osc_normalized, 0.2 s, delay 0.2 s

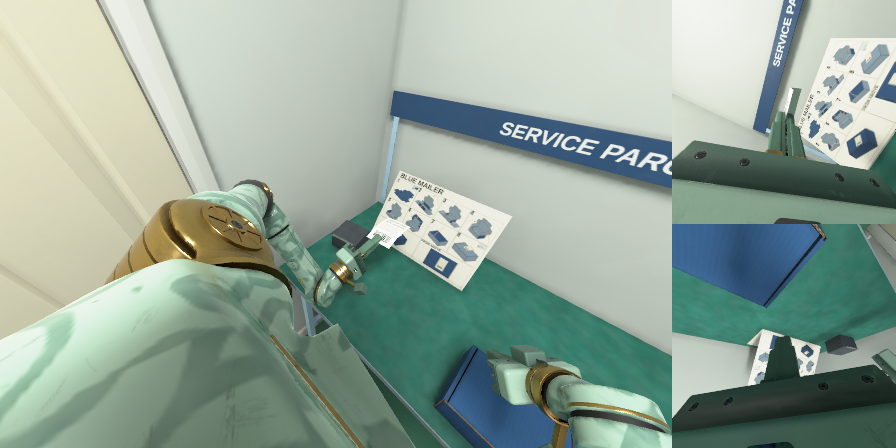R 431 41 217, 36 48 -80, -86 50 -8, 0. L 408 392 262, 94 8 34, 34 0 -94, 0. Base. Head 58 41. Camera 73 72 717, 39 64 -66, 85 -52 0

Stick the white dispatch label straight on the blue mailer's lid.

[0.001, 0.003, -0.001, 0.000, 0.000, 0.000, 1.00, 0.003, 0.002, -0.003, 0.000, 0.000, 0.000, 1.00, -0.041, -0.103, 0.051, 0.000, 0.000]
